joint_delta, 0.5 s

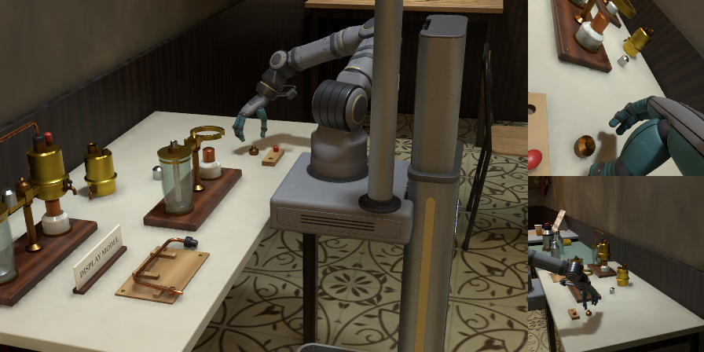R joints -69 -64 -108 106 -29 50 -72, 357 -257 52, -1 0 -100, 79 62 0, 48, tips 13 9 104, 21 70 105, 6 69 105. Torso joints 520. Base. Camera -230 1491 733, 28 -87 -40, -96 -29 -3

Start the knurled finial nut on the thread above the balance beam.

R499473460528470448488501t500499500i500500500m500501500 B500500500
